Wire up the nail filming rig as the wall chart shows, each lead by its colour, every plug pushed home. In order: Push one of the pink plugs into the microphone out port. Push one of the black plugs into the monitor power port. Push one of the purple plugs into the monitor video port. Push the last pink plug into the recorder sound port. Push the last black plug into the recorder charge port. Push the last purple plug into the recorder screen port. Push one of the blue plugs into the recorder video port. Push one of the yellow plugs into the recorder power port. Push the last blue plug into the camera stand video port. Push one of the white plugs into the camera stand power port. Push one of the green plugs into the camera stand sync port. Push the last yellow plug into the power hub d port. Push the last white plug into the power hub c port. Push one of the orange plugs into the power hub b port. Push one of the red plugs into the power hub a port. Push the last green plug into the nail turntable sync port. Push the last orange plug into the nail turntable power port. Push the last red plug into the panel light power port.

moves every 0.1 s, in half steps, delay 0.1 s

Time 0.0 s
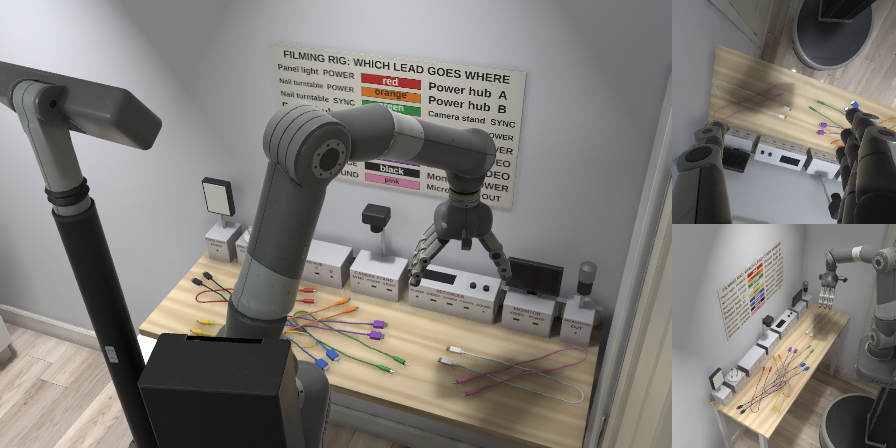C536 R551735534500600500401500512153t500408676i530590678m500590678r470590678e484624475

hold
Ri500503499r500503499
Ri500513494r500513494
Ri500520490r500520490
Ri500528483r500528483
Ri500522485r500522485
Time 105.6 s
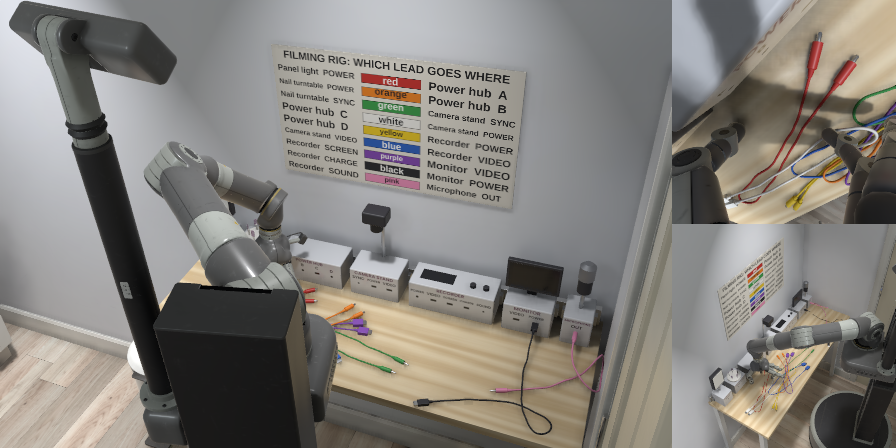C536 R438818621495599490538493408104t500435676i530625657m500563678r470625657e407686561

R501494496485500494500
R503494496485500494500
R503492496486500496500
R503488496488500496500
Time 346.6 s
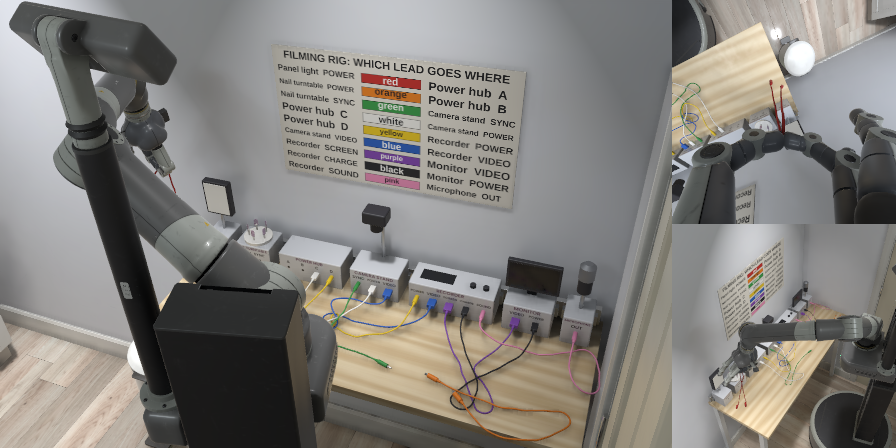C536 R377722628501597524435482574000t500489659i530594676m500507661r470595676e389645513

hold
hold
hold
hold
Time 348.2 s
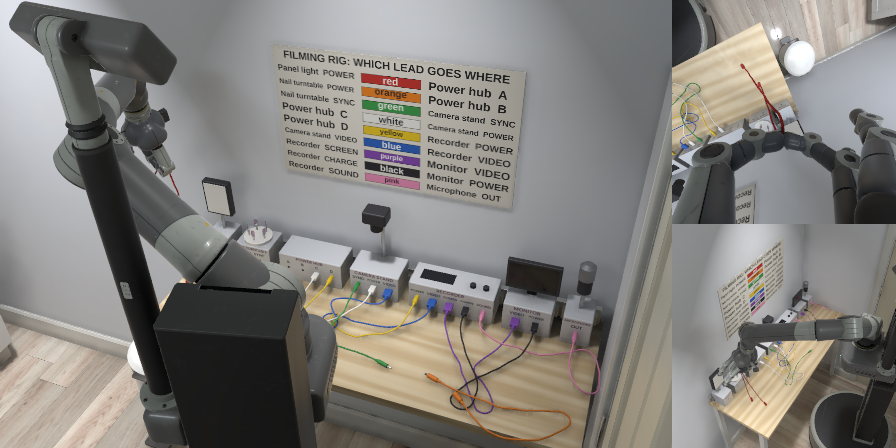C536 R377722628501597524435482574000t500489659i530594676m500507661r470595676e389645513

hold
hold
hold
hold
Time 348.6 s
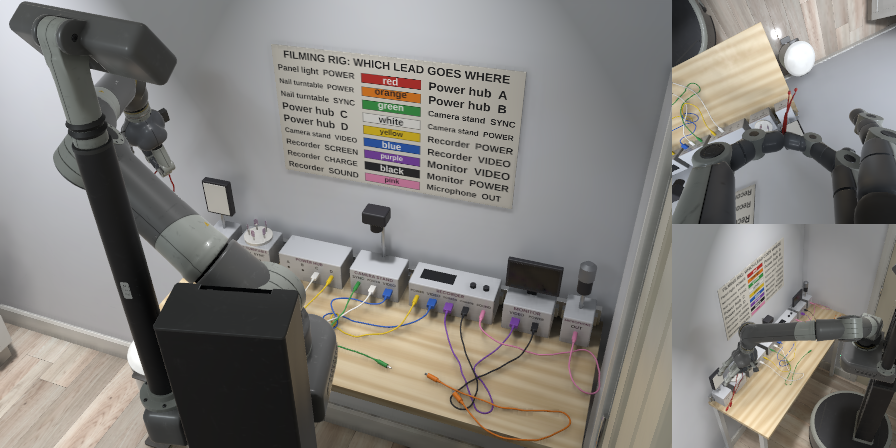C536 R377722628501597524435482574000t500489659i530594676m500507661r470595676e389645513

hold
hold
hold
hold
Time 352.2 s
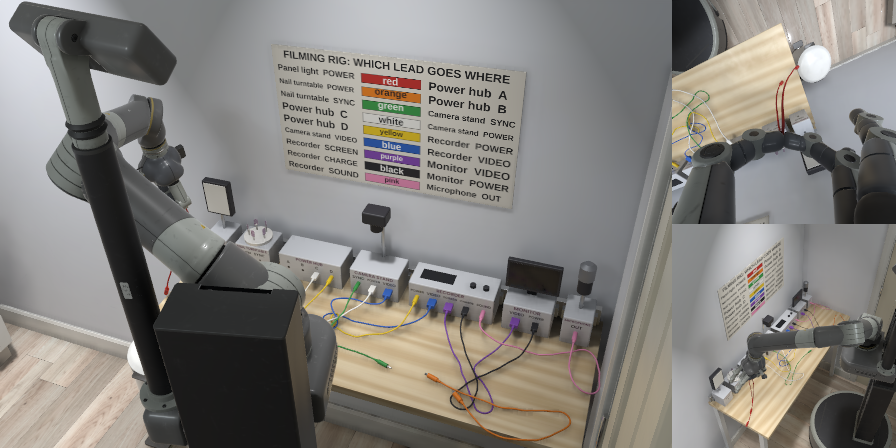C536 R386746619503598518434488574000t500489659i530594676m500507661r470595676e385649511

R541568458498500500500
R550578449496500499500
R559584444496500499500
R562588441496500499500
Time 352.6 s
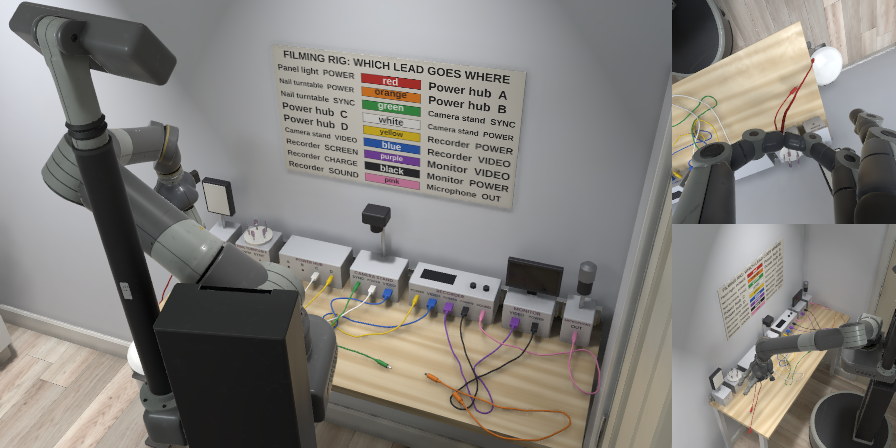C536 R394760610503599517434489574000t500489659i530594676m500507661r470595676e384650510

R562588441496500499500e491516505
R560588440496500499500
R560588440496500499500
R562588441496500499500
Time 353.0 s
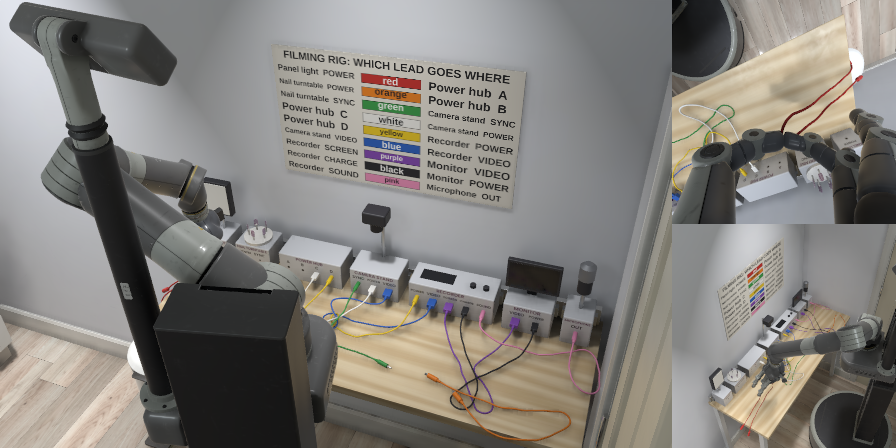C536 R407780597503599514434492574000t500489659i530594676m500507661r470595676e382653511

R564588441496500497500
R560586440496500497500e498534540
R558584442496500499500e497540544
R555580446e497546544
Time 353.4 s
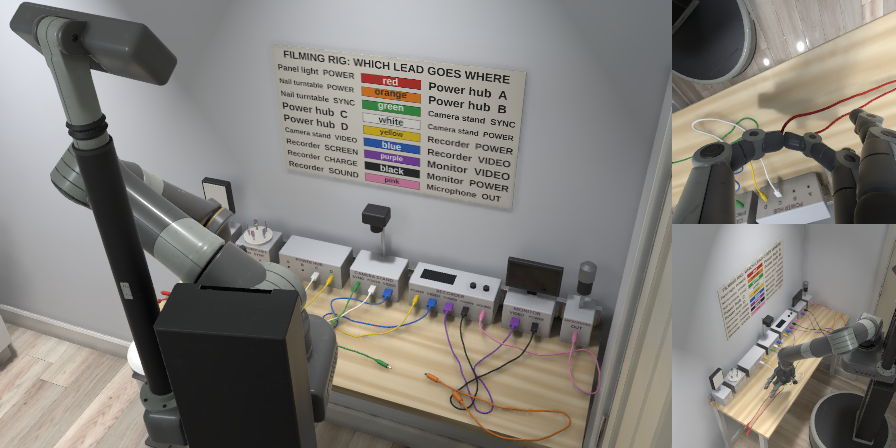C536 R422802582504599510434495575000t500489659i530594676m500507661r470595676e382661522

R550572453498500500500e496550538
R538560461498500500500e495550532
R529550468e492546523
R521536479e494536515
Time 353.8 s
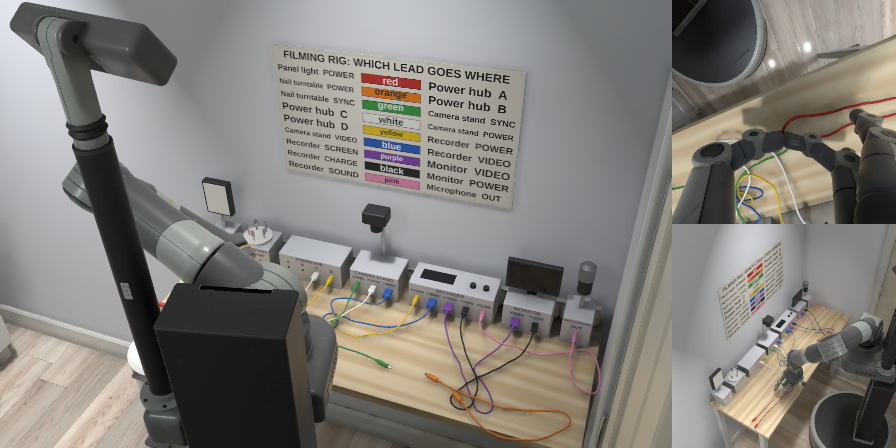C536 R431816573504600509434496575000t500489659i530594676m500507661r470595676e381669528

R516524486e496528510
R509514491
R505512495i500497501m500492496
R503510496t500497504i500503499m500501503r500508497
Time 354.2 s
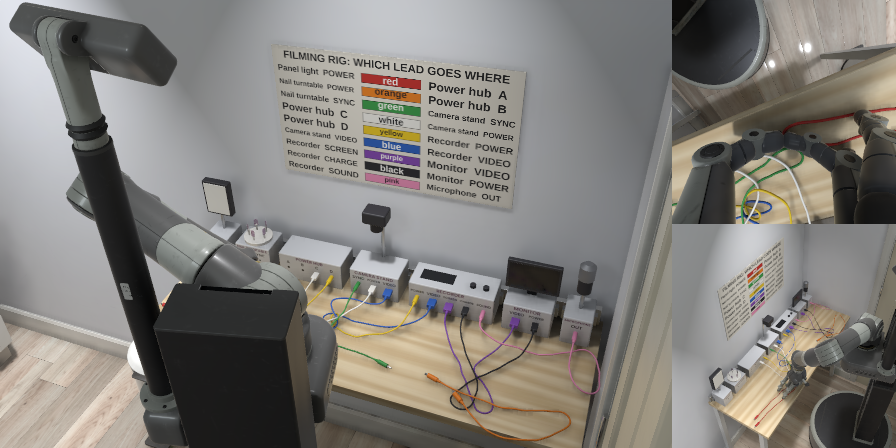C536 R435821570503599510434495575000t500489659i530599674m500507661r470595676e381675530

Rt500478514i500516491m500522513r500517491
Rt500464516i500518489m500533513r500522487
Rt500466512i500517488m500538512
Rt500468509i500514489m500532508r500514489
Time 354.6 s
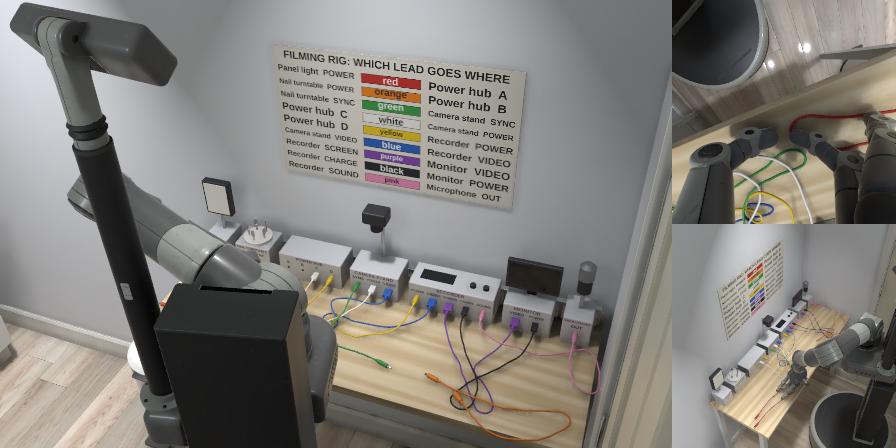C536 R435821569503599510434495575028t500476668i530615665m500527673r470613666e381675530

Rt500469506i500508493m500525505r500509492
Rt500471504m500522503
Rt500473502m500518502
Rt500475501
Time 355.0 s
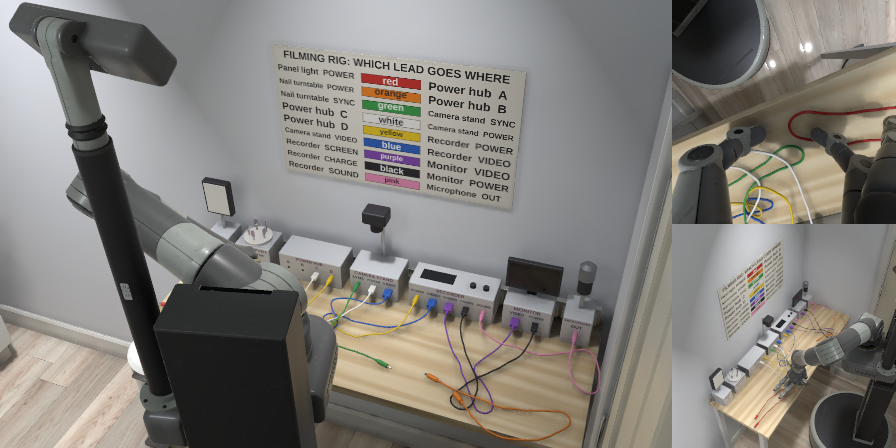C536 R435820569504600509434496575063t500463672i530624657m500549678r470623658e381674530

Rt500478501m500508501
Rt500481501m500506501
Rt500491503m500506500
R496520501t500502504i500497503m500496500r500497503
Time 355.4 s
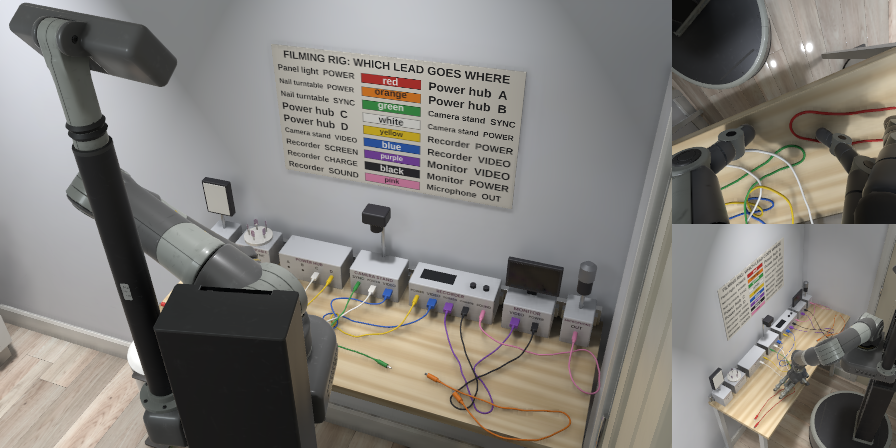C536 R435820569504600509434496575083t500449672i530625657m500554678r470625657e381674530

R493520505t500507503i500494505m500491499r500493506
R493514507i500493506m500490500r500493506
R491506509i500492506r500492506
R490492511t500507501i500492506m500493500r500492506
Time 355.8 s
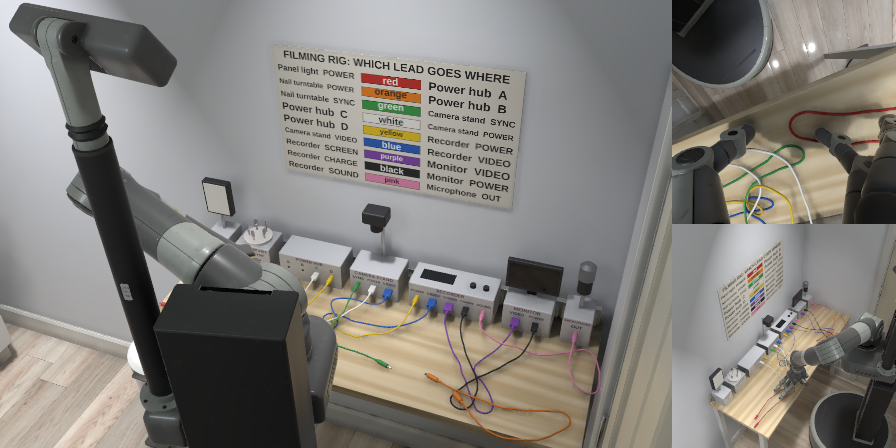C536 R435820570506600507434498575078t500449675i530619662m500550678r470619662e381673530

R488474510t500505501i500492506m500497500r500492506e502478488
R495454505t500497501i500509493m500502500r500510492e505460481
R498444502e510450477
R500452502500500500500i500511491r500511491e509456479
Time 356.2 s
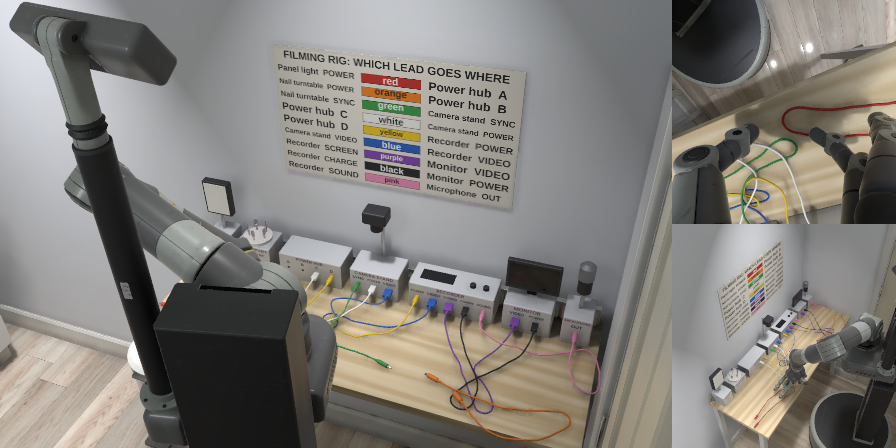C536 R433814571504600508434497575069t500454676i530614666m500546678r470614666e382668528

R500468500e506472485
R500484502
R500494502
hold
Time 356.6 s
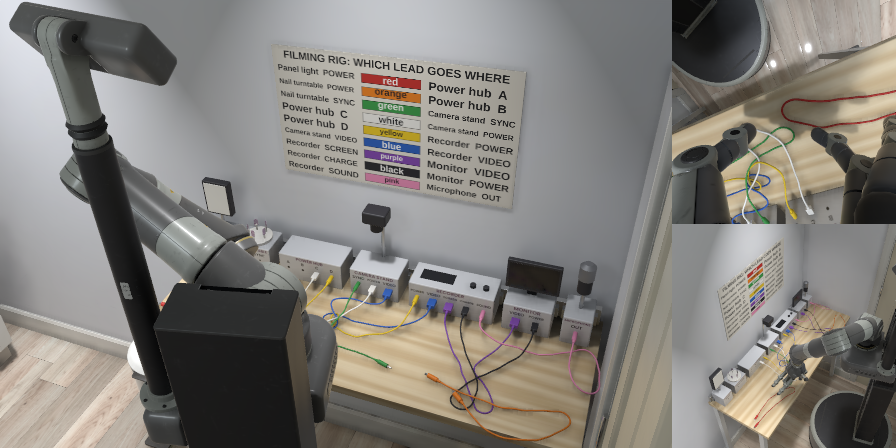C536 R433807571504600509434496575074t500450676i530624657m500548678r470624657e384661524

R500500500
hold
hold
R515496494500494500500t500507492m500492489
R532494489500488500500t500511486m500488484
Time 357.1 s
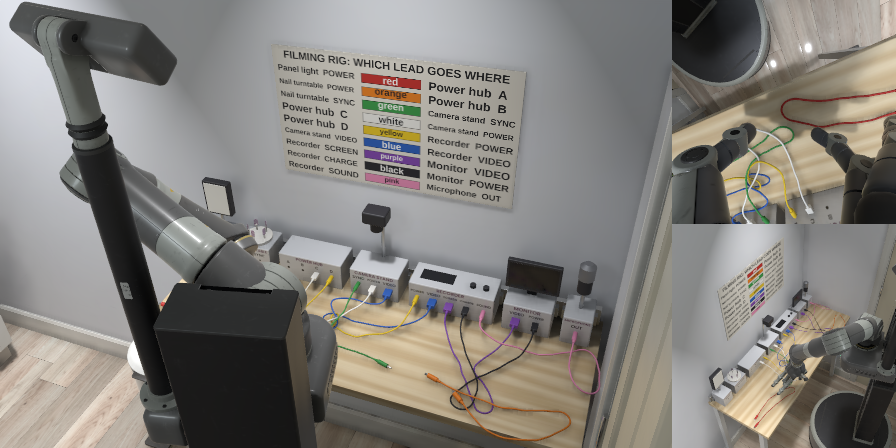C536 R434806571504600509432497573071t500451675i530625657m500545676r470624657e384661524

R558492481500478500500t500512483m500488484e509508522
R583494474500468500500t500511487m500489491e511522536
R605496474500460500500t500507493m500489497e518536555
R619496476500454500500m500489499e529550575
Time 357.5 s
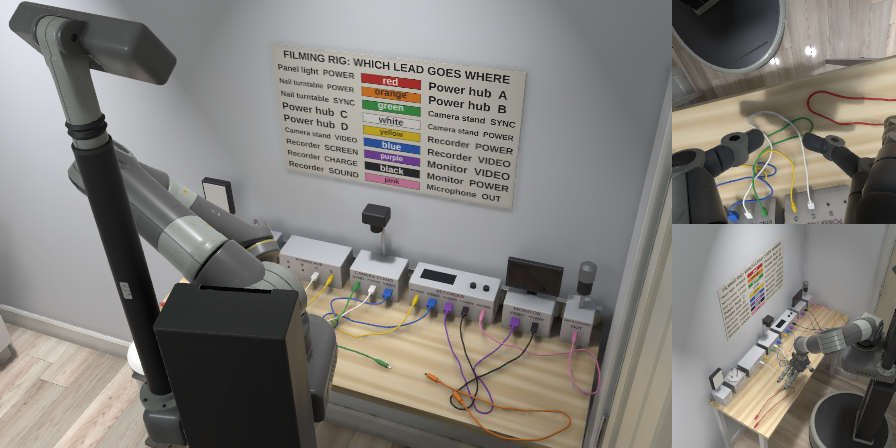C536 R448805566503600509420497559043t500465659i530625657m500531661r470624657e385662529

R627498477500452500500t500503500m500488500e543560590
R631500476500452500500t500503501m500495500e558568598
R630500468500452500500t500505502m500495500e577572601
R628500455500452500500t500506501e590570597
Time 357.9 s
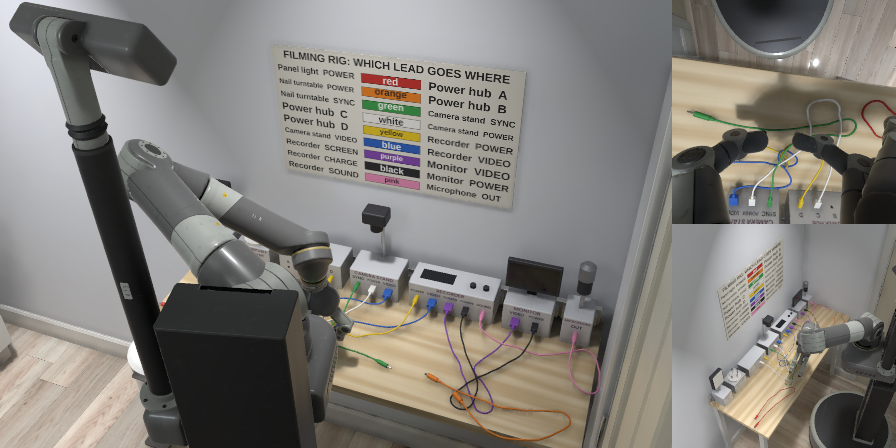C536 R476804561499600510403496526028t500469657i530625657m500520660r470625657e395675548

R624502444500452500500t500505500e604574589
R621502440500450498500t500505500e611572578
R621500440500450498500t500505500e621570567
R623500440500450500500t500505500e631572557
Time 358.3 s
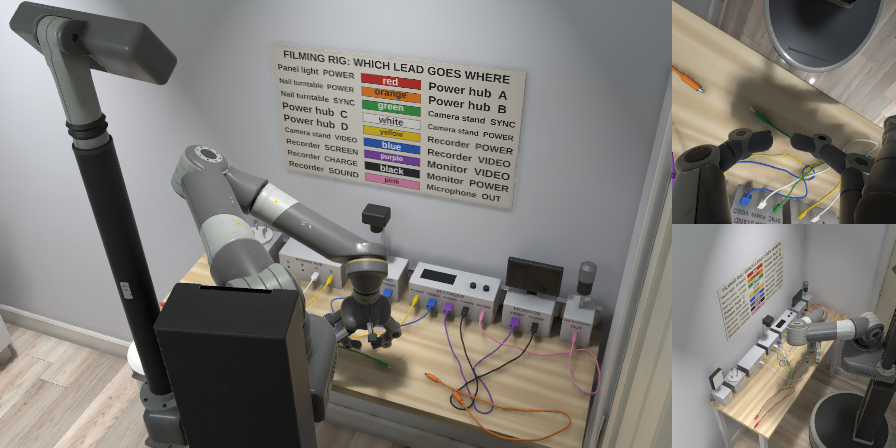C536 R503804548495600509401496487020t500475658i530625657m500518660r470624657e418691568

R626502447500450500500t500500499m500499499e639570542
R629504453500450498500t500501498i500496504m500496498r500496504e638568525
R626512455500452498500t500500499i500500501m500499499r500500501e636566511
R622522458500454498500t500503499i500497503m500497499r500497502e624568499
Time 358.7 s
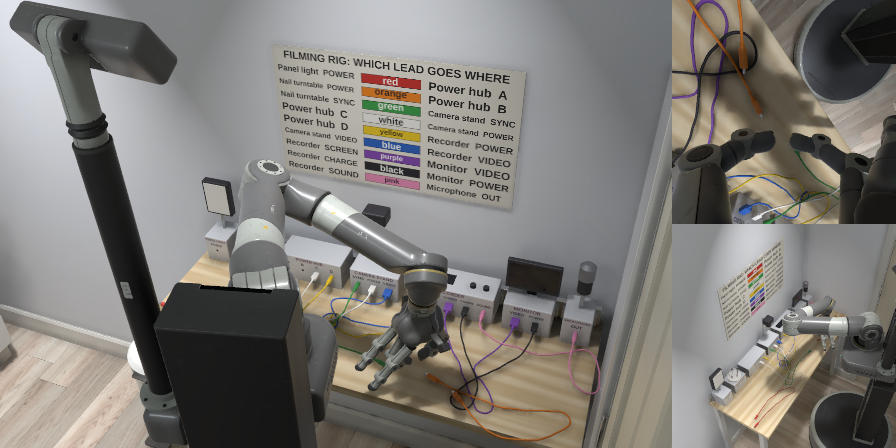C536 R531805536492600506413496450016t500478657i530624658m500516659r470623658e450707577

R607528464500458498500t500502501i500501499m500502501r500501498
R585532471500466498500r500503497
R560528481500478498500r500503497
R534518489500488498500i500503497
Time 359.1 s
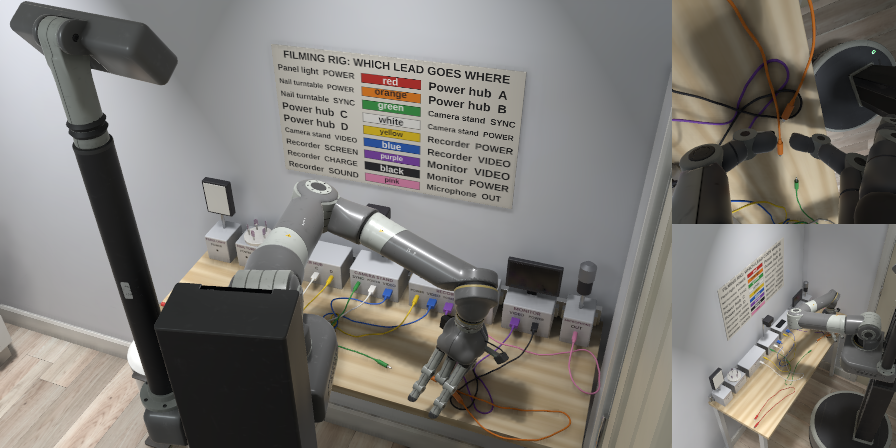C536 R553811528490599503432495427015t500479658i530623659m500517660r470620661e475720575

R517508497501494496500r500503497
R506504499r500503497
R502502500500500498500r500507494
hold
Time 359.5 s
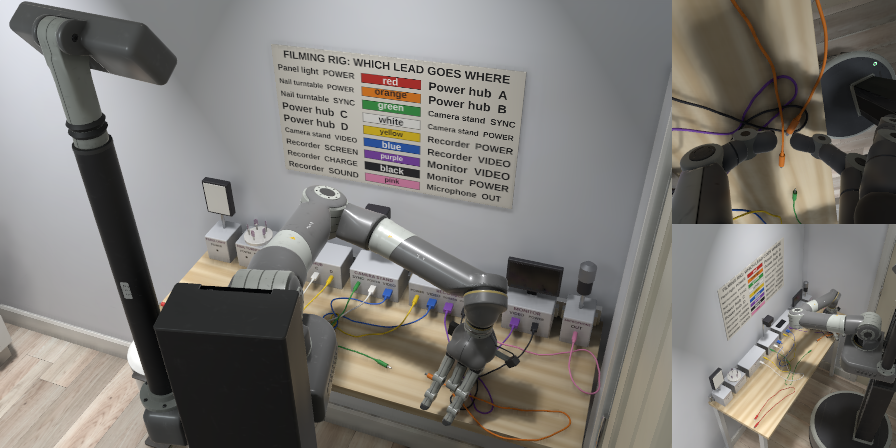C536 R557813527491600503435496424015t500480658i530623659m500518660r470618663e480723573

hold
Rr500503497
hold
hold
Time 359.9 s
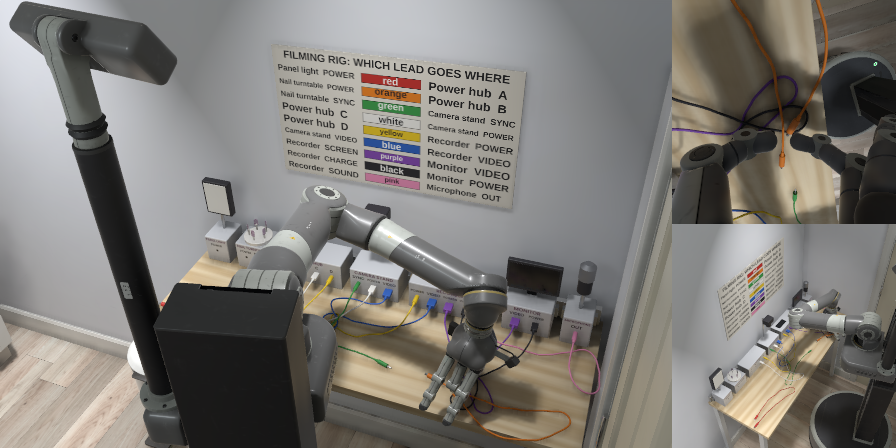C536 R557813527491600503435497424015t500480658i530622659m500518660r470624657e479723573

R486506510
R473516520
R457524532e448512506
R448530538e436512506
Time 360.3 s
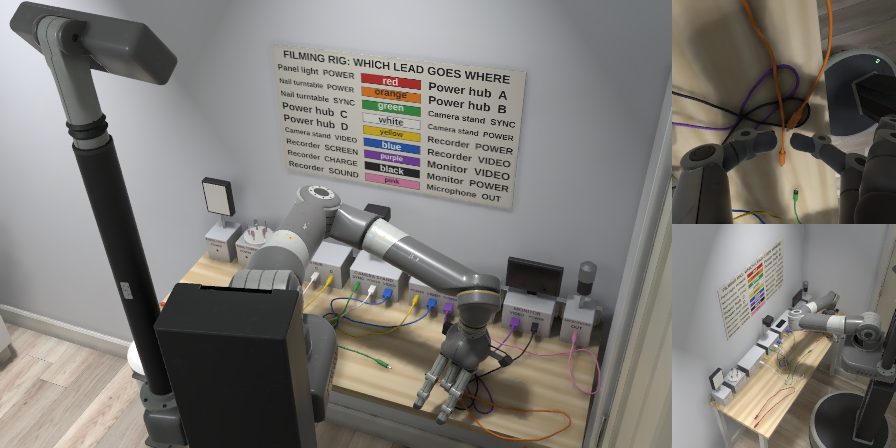C536 R551816531491600503435497424015t500480658i530622659m500518660r470625657e473724574

R452534535500502500500e445510504
R463532527
R480528513
R493520505t500504500i500502498m500496500
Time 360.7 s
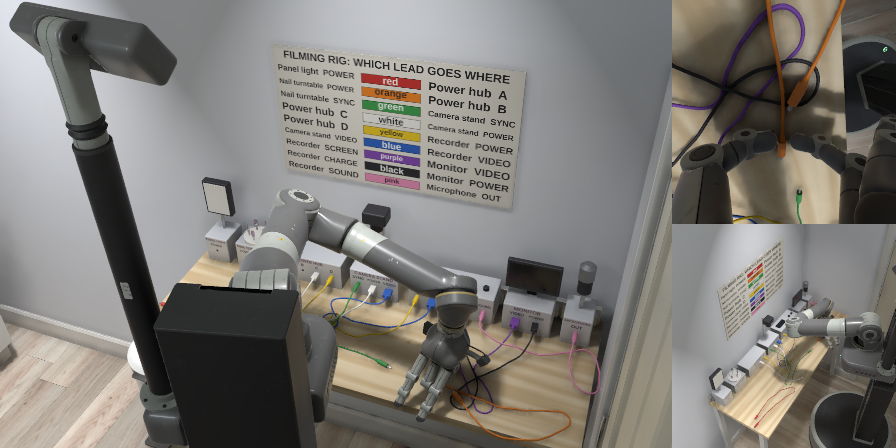C536 R543823537491600503434497425015t500480658i530622659m500518660r470625657e464725575

R500510502t500505500
Rt500505500m500495500
Rt500504500m500495500
Rt500503500m500495500
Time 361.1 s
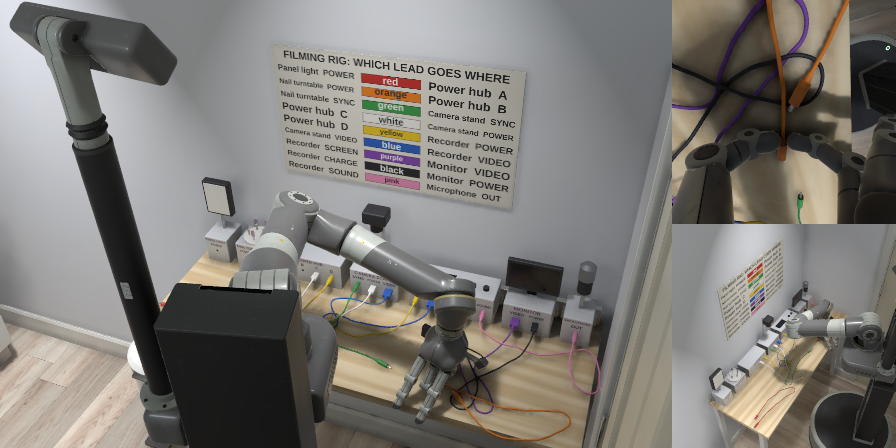C536 R543825538491600503434497425006t500484658i530621660m500513660r470625657e463727575

Rt500503500m500495500
Rt500499500m500499500
Rt500502498i500502498m500495497r500498502
Rt500503498i500499500m500494496r500493506
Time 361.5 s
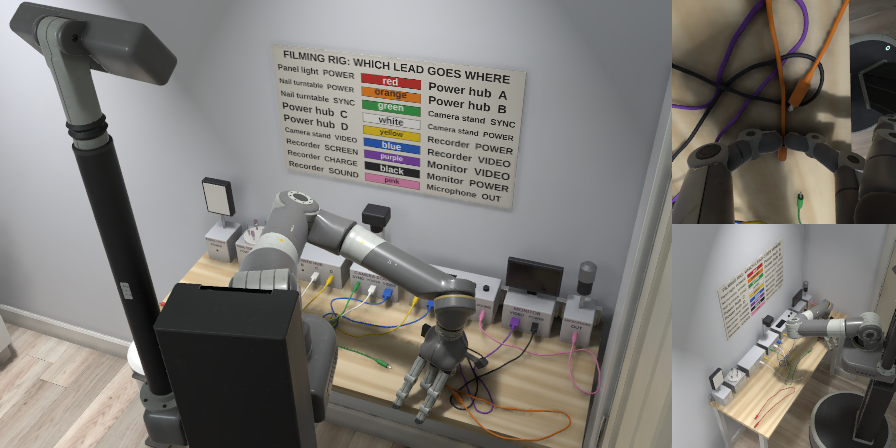C536 R543825537491600503434497425002t500485658i530621660m500510660r470625657e463726575

R500496500t500504498i500498502m500493496
R500488500t500504498i500498502r500492506
R500478500t500505498i500498501m500493497r500492506
R500470500i500496503r500492506
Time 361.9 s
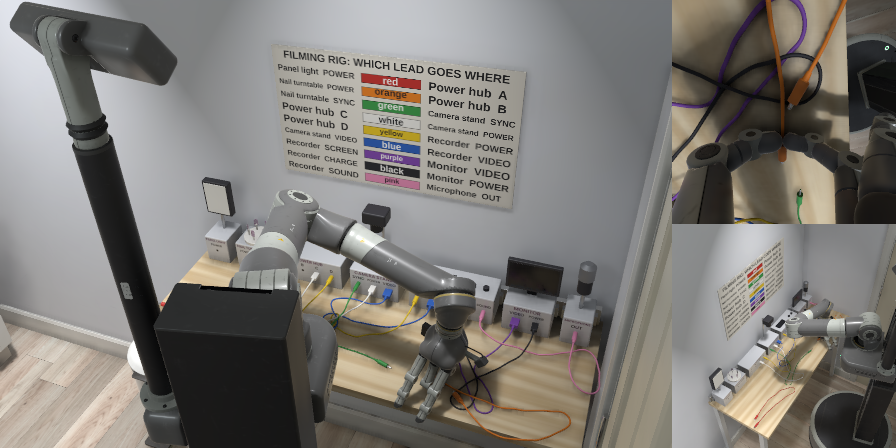C536 R543822537491600503434497425000t500486657i530617664m500509659r470616664e463725575

R500462500t500504498i500494504m500494497r500492505
R500460500i500492505r500492505
R500470500i500492505r500492505e498488502
R500482500i500492505r500492505
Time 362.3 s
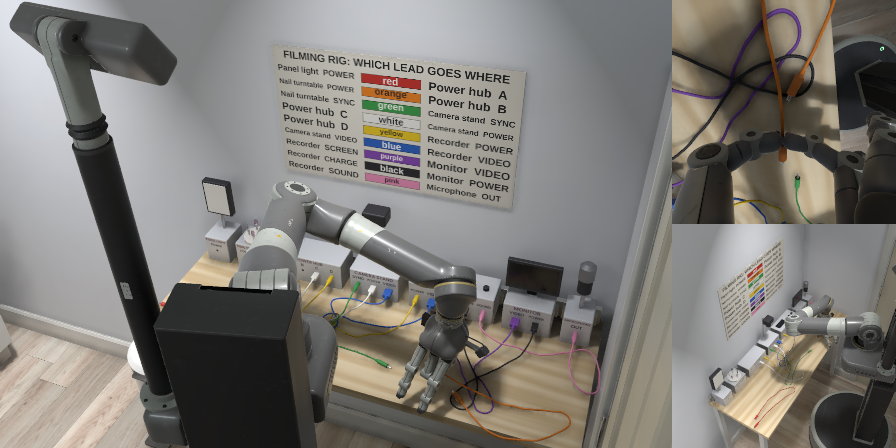C536 R543815537491600503434497425000t500486657i530609669m500508659r470607670e463721576

Ri500492505r500492504
hold
Ri500495502r500496502
Ri500497501r500496502
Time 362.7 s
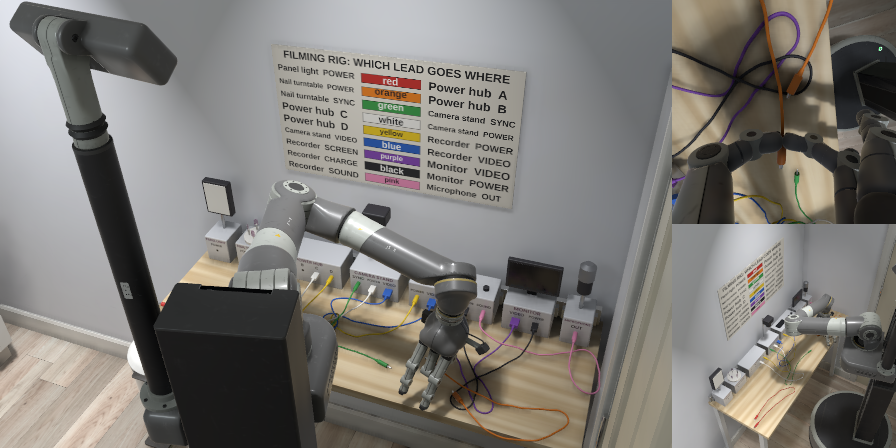C536 R543813537491600503434497425000t500486657i530600674m500508659r470598675e462720576

R498498500
R494492501i500496502
R488482502500502500500
R477466505500506500500
R466452509500508500500
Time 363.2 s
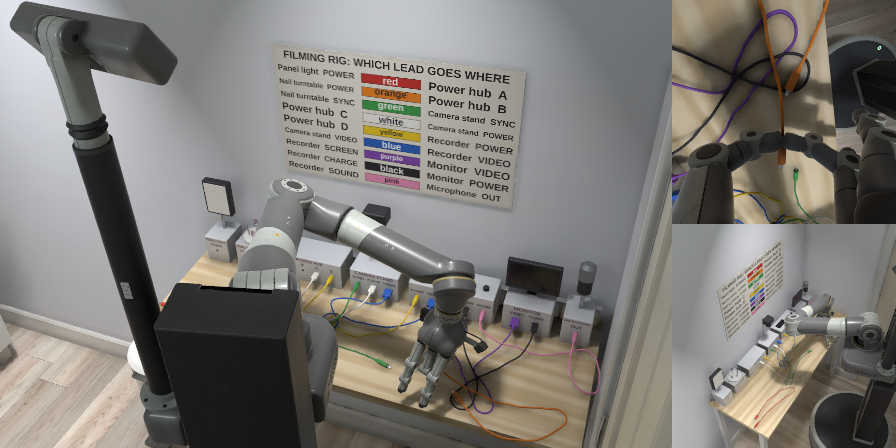C536 R541811538491600503433497425000t500486657i530596676m500508659r470595676e459717576

R454436511500510498500e443454501
R446420512498512498500t500504498m500494497e423448498
R435408516498512498500t500505498m500492496
R424406519500514500500t500506497m500491495
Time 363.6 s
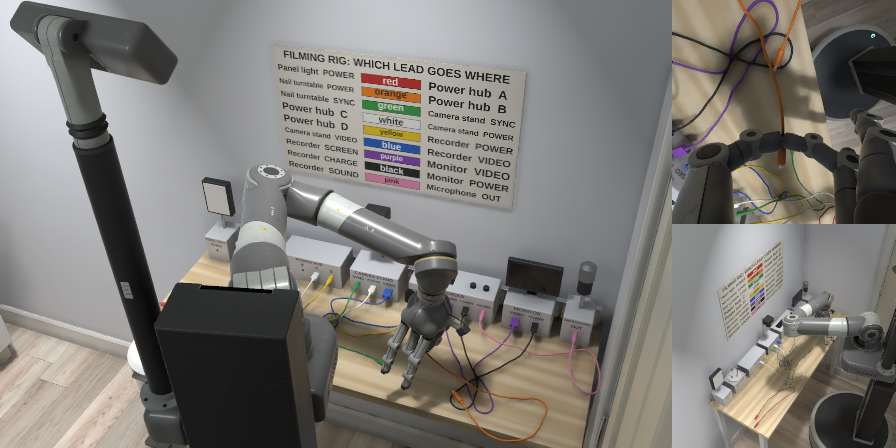C536 R532797540493600504428498430000t500486657i530595676m500508659r470595676e448708577

R416412519500516500500m500490494e389432471
R410420522498516500500t500507496m500488493e377444457
R401434527498514500500t500508495m500487492e372446440
R396448531498514500500t500509495e368454425
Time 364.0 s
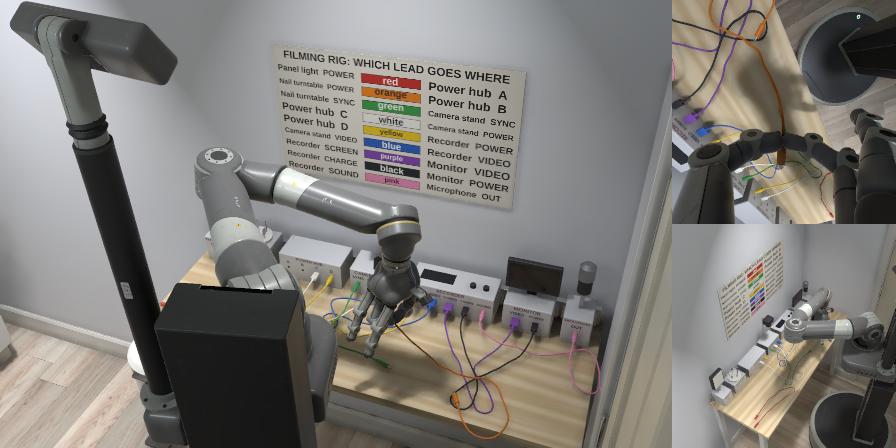C536 R514778545496600505420499439000t500487657i530595676m500508660r470595676e423693570

R394460534498516500500i500499500e370460409
R393470538498514500500e378464398
R393476538498514500500e390472390
R393478536500514500500e406476386
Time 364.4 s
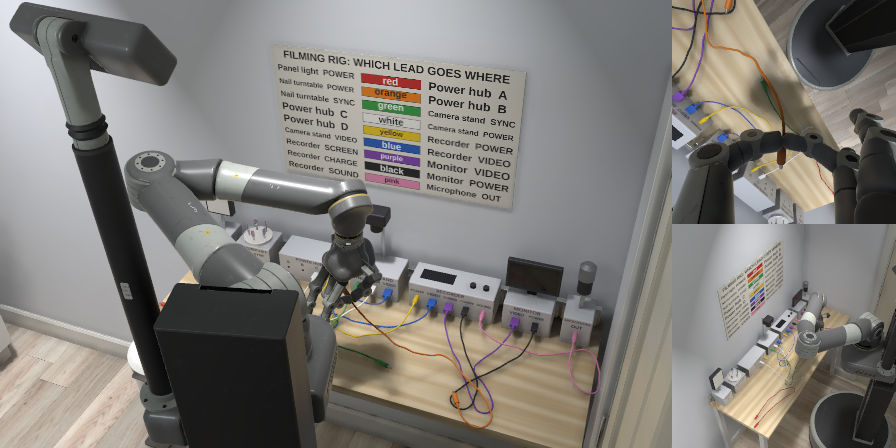C536 R490768552498600504414500449000t500487657i530594677m500508660r470595676e394685550

R390480532500512500500e416476378
R386482529500512500500e428480374
R382486530498514500500e442484376
R379490534498516500500e456484382
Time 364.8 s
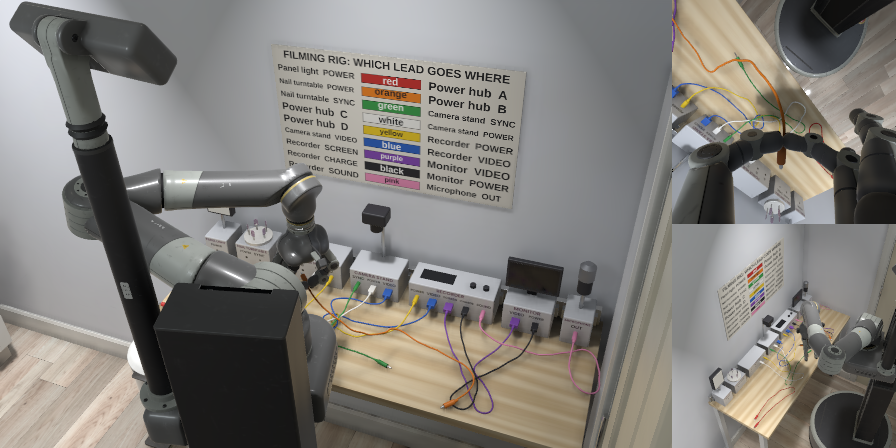C536 R466764560500600504409502458000t500487657i530594676m500508660r470595676e374680523

R377494540500516500500e471484396
R378498542500516500500e483488416
R380504542498514500500e490492436
R380510544498514500500e493496452
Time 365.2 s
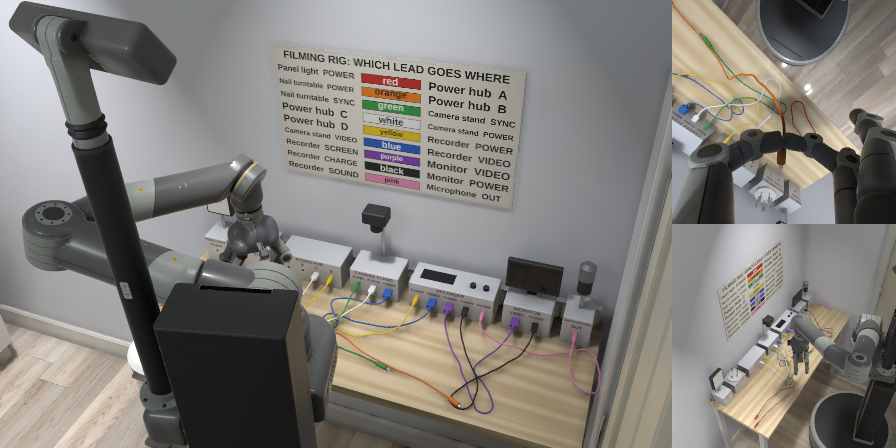C536 R439762568502600503405503470000t500487657i530594676m500508660r470595676e367678499

R378514544498516500500e497498469
R378514546500516500500e497500479
R388514545500516500500e499502496
R404518544498516500500e500506514
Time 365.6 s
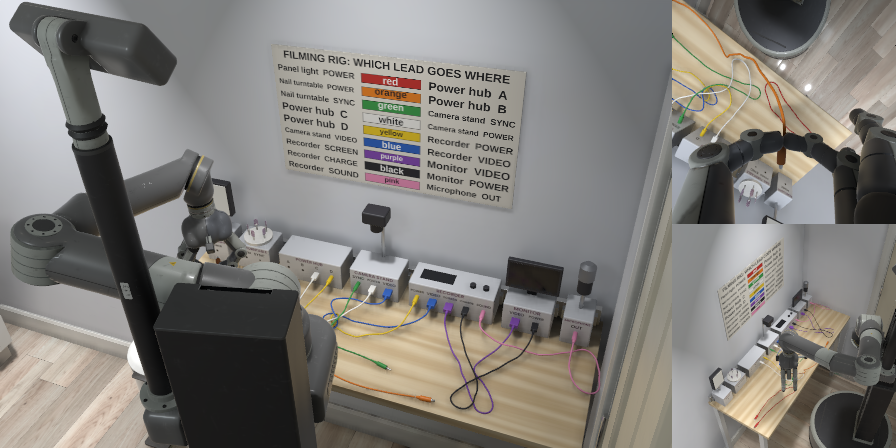C536 R412765578505600501402505482000t500487657i530594676m500508660r470595676e365678490

R430524544498516502500
R467528543500516502500
R503532543500514500500
R540540543500514500500
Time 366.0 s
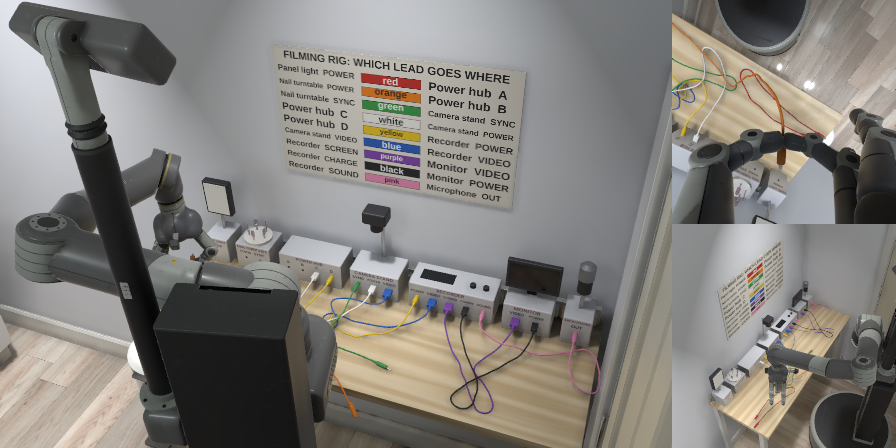C536 R396770588506600499400506494000t500487657i530594676m500508660r470595676e366680496

R571546541500516500500e509532570
R597548541498516500500e514538579
R609552541498516500500e523538589
R610554545500516500500e530538592
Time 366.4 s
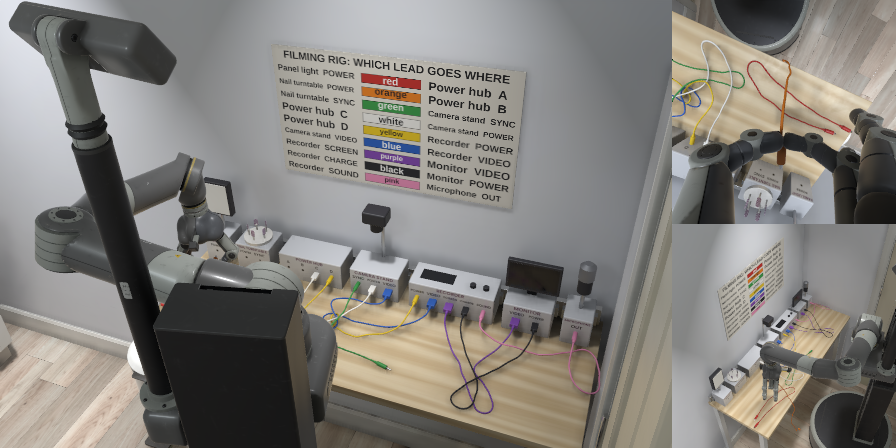C536 R413781598507600496401507507000t500487657i530594676m500508660r470595676e369689516

R608554549500516500500e538544595
R604556550498516498500
R595558551500514498500
R583558549500512498500
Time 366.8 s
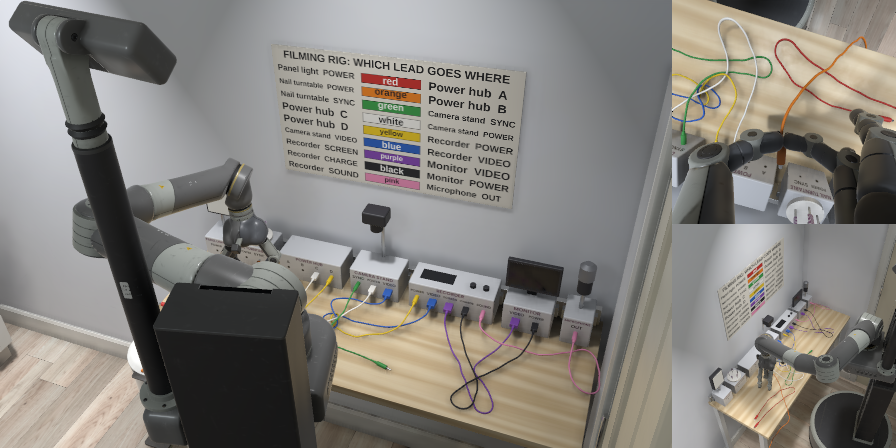C536 R436794609507600494402508520000t500487657i530594676m500508660r470595676e380698537

R570556545500512498500
R555556539500510500500
R540550532502506500500e537542538
R525544522
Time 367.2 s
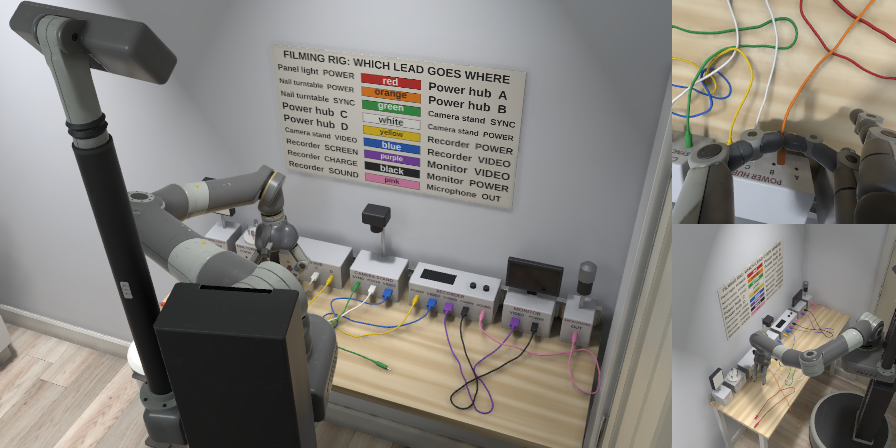C536 R451807618506599492404508528000t500487657i530594676m500508660r470595676e391707550

R512536514502500498500
R505528509
R501518506t500508496m500488493r500499500
R502512502t500505498i500499500m500492496
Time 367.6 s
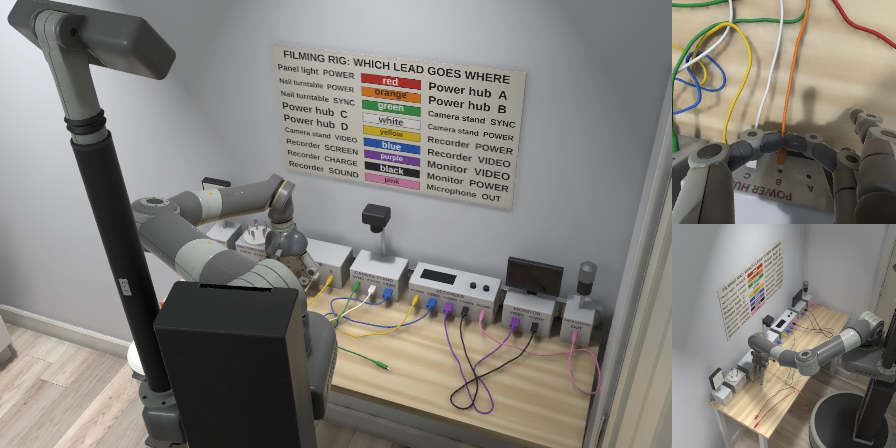C536 R453814621507599492404509528000t500487657i530594676m500508660r470595676e393711552

R502506500t500504498m500493497
hold
R500500500i500501500
hold
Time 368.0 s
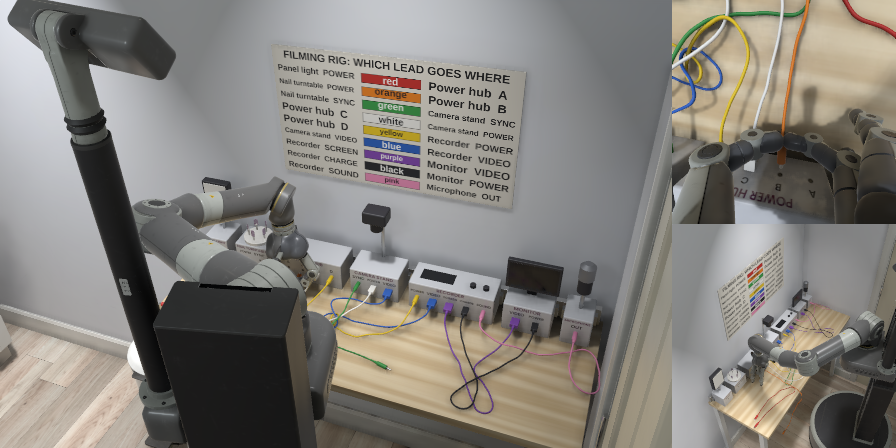C536 R453815621507599493404509528000t500487658i530593677m500508660r470594676e393712552

hold
hold
hold
hold
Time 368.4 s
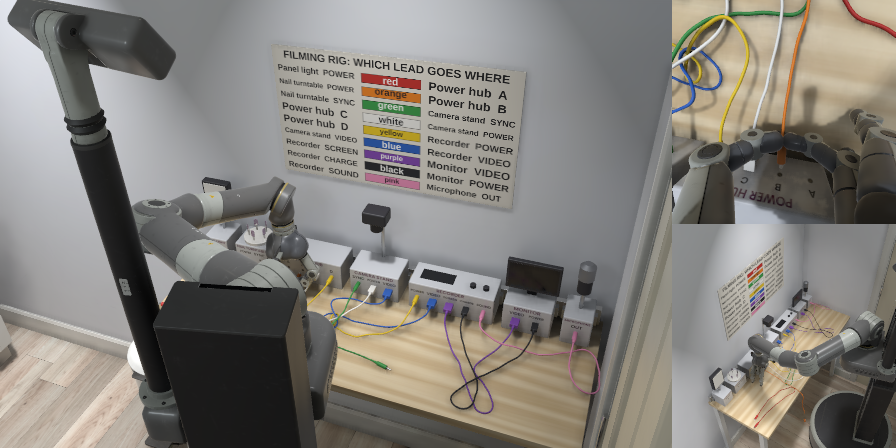C536 R453815621507599493404509528000t500487658i530594676m500508660r470594676e393712552

hold
hold
hold
hold
